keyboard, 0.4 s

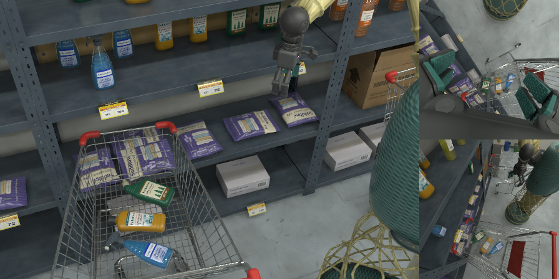R 255 920 1226, 0 100 0, -41 0 -91, 112. Camera 1677, 1 69 72, 100 -1 0

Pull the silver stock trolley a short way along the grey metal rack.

> a6 f7 s4 e1 x7
